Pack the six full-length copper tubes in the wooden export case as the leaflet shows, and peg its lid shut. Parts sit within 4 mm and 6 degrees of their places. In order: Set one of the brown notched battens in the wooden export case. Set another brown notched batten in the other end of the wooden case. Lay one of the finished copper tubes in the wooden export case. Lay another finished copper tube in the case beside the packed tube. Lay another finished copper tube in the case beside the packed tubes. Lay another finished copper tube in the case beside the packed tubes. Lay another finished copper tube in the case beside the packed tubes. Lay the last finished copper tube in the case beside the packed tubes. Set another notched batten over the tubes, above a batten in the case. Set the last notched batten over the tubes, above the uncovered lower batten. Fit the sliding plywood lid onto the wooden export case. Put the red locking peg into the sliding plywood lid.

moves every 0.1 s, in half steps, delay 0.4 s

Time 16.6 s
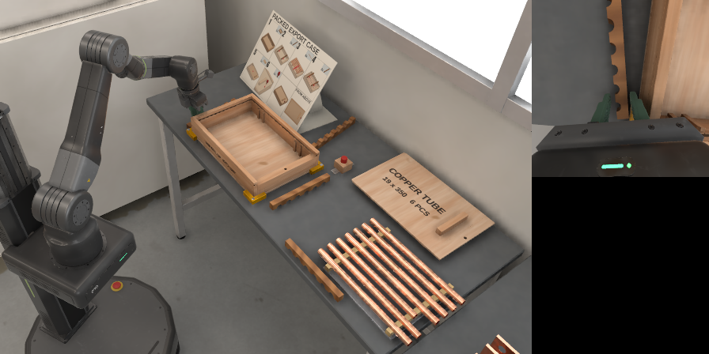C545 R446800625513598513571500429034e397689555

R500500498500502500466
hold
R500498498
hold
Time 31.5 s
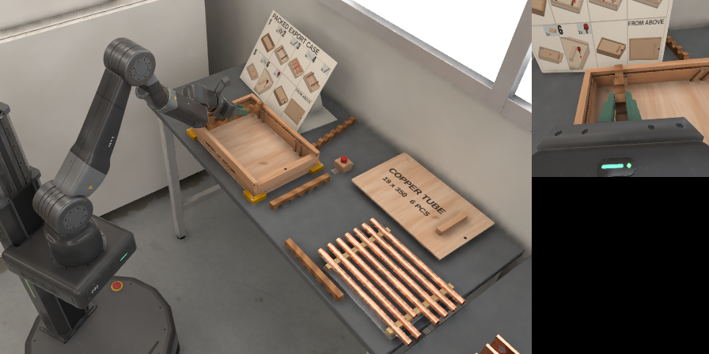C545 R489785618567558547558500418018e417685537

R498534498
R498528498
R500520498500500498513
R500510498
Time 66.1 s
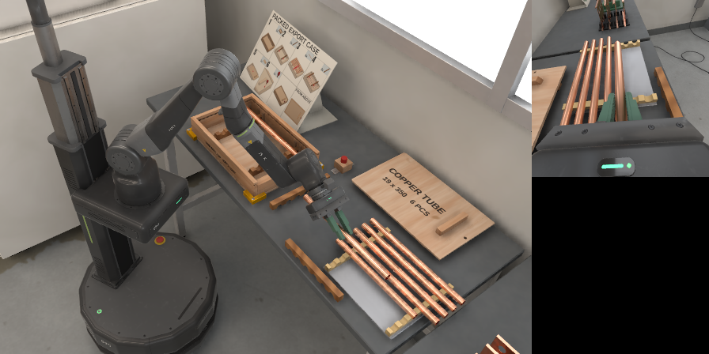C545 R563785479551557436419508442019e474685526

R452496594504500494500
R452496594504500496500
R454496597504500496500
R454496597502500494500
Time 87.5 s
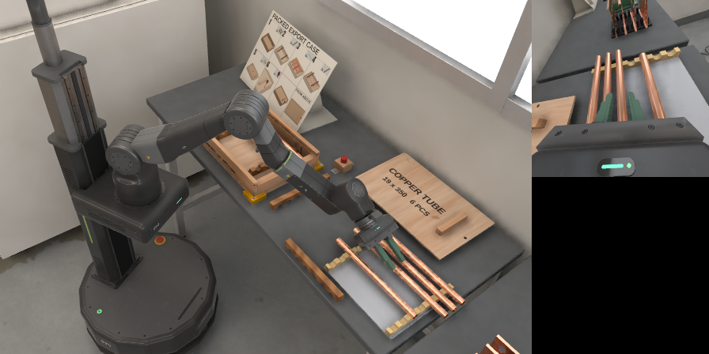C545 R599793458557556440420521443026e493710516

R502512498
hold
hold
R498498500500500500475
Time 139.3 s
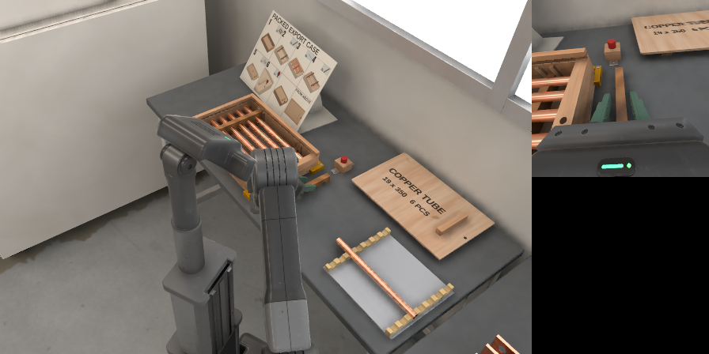C545 R544800543568555548558500418034e510700454

hold
hold
hold
hold
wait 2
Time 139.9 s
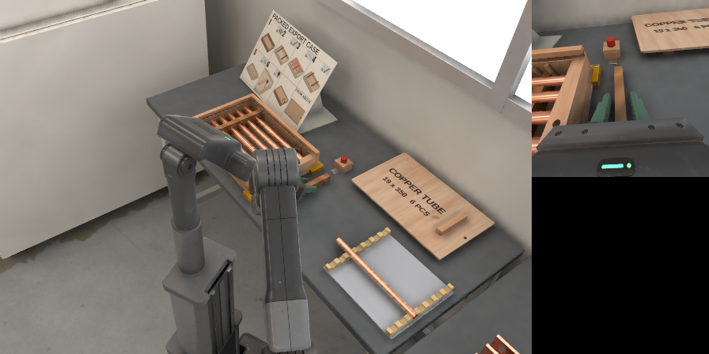C545 R545801543568555548558500418034e511701455

hold
R500482497
R499462498
R495436504
R491418510
R479410522
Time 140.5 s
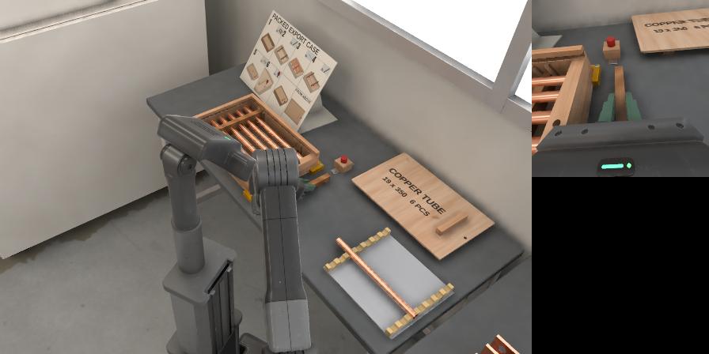C545 R545801543568555548558500418018e511701455

R467418535501500502500
R453438552500500503500
R443456563
R437474571497500503500
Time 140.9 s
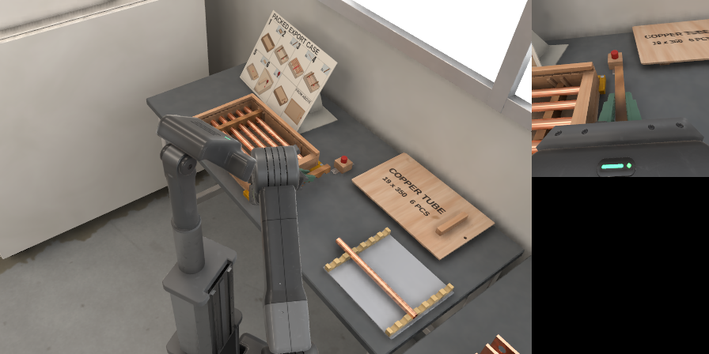C545 R543789544568555548558500419018e510695450

R437486571498498504500
R441500564
R449510555500500503500
R467518535
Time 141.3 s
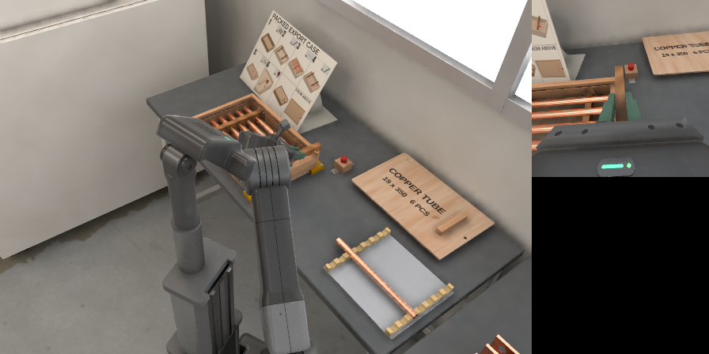C545 R532774557567556548558500418018e502699452

R484518516
R497510503
hold
hold
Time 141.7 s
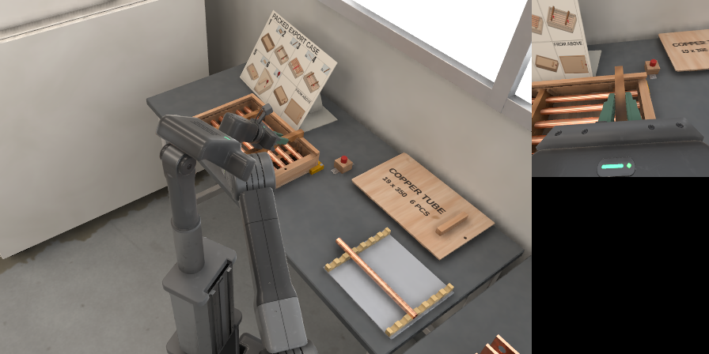C545 R521775570566559547558500419018e496709458

hold
R505506496500498500500
R509514498
R507518496500500500500
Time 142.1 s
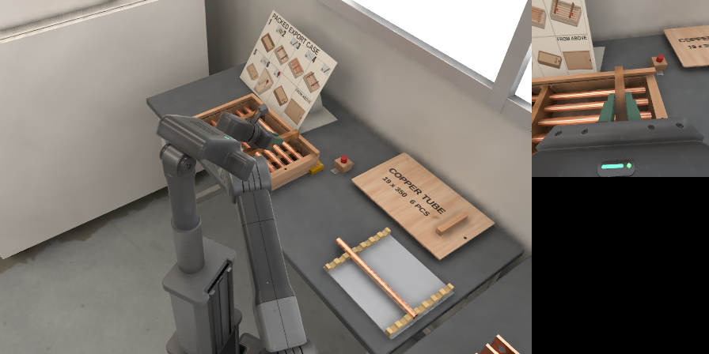C545 R519778573566559547558500419018e495713460

R503516497
R504510499
R507506502
R506504501502500496500
R502504499505500493500
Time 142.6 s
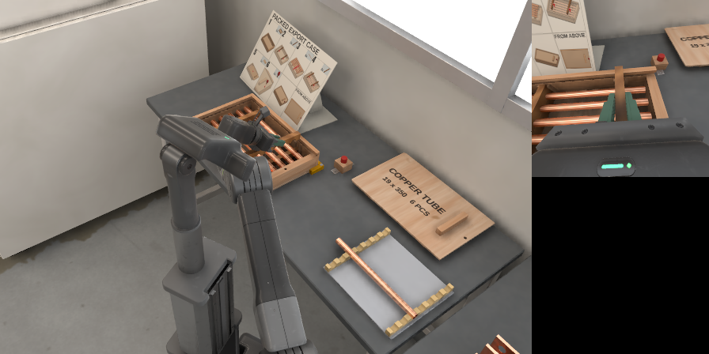C545 R520781573566559547559500419018e496714460

R500506497505500493500
R500508497
R500514497
R500522497
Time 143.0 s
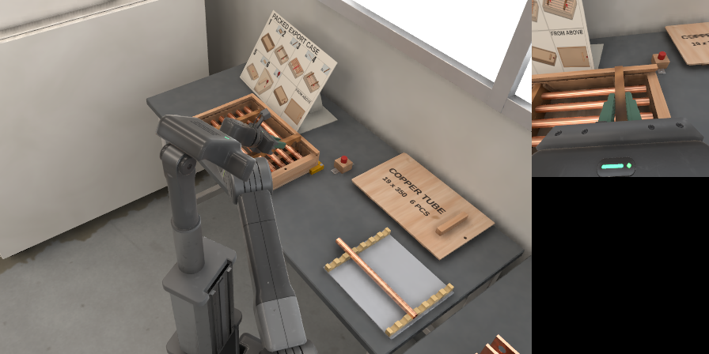C545 R521783573566558547558500419018e496716461

R502528496
R502528496
R500522497
R500516497502500499511
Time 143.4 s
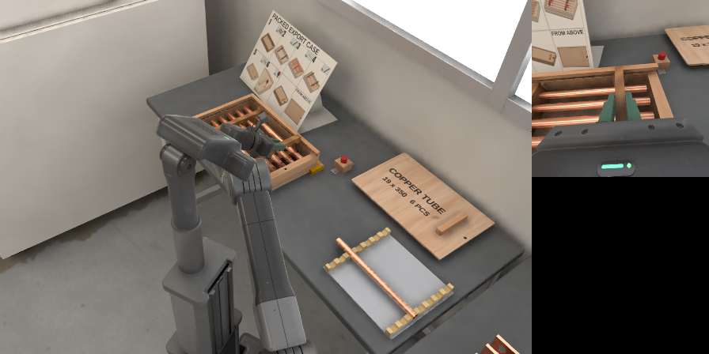C545 R521785573568555549558499419018e495717462

hold
R500500497
R500498497
hold
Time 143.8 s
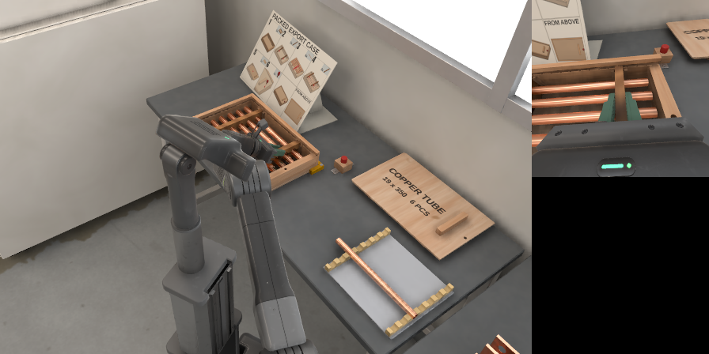C545 R521792573568555549558500419018e495720464

hold
hold
hold
R500482497
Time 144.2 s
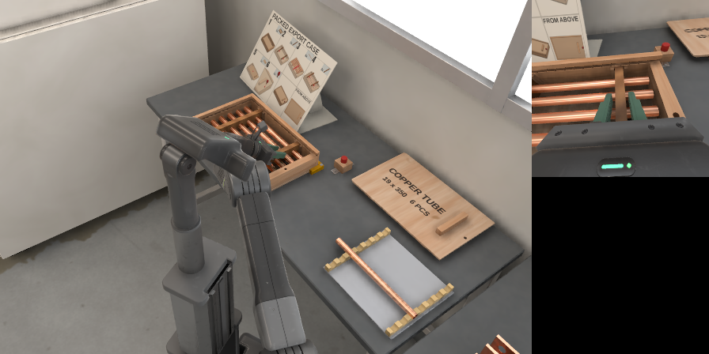C545 R521793573568554549558500419029e495721464

R505466496
R520450486
R538444474498500501512
R562454459
R582474448
R591490443
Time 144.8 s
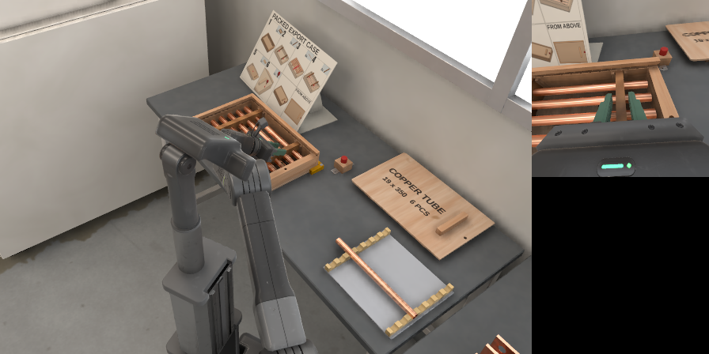C545 R521788573568554549558500419029e495719463

R589498442501502502500
R589502442
R589502442
R591502443
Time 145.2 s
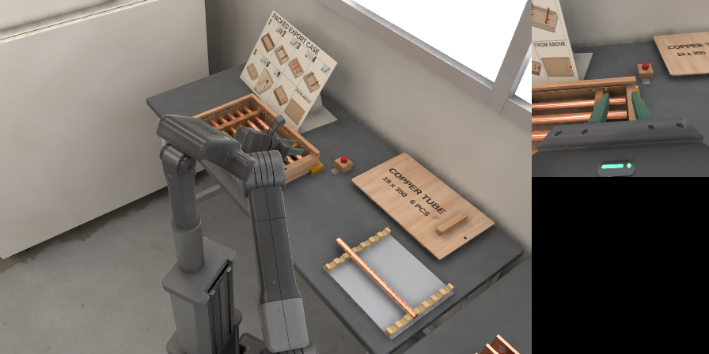C545 R536780564568555549559499419041e503705457

R589502444
R588502443
R589502442
R589502442
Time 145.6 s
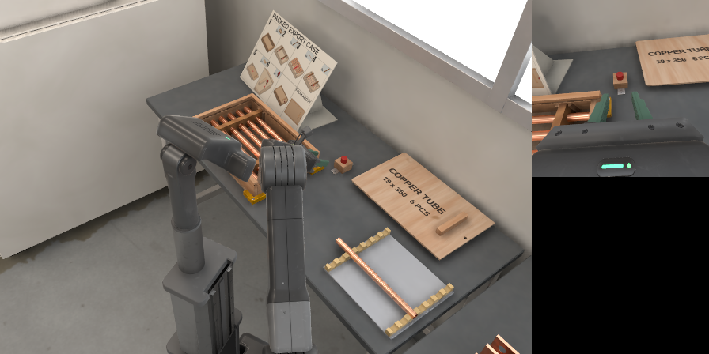C545 R557781550568555549558500419041e517694449

R591502443
R589502442498502501500
R589502442
R589502444
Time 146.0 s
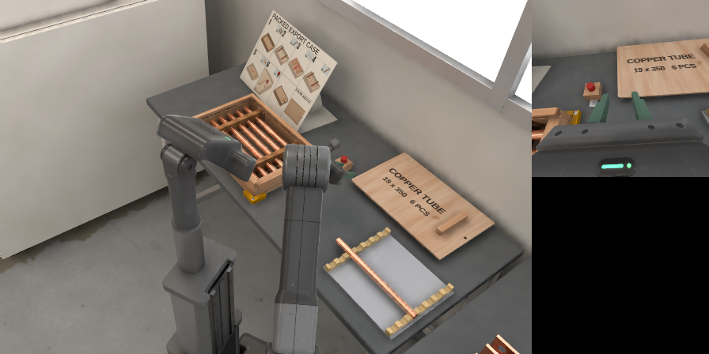C545 R574782539568555549558500419041e526689445

R589502444
R589502442
R589502442
R589502442
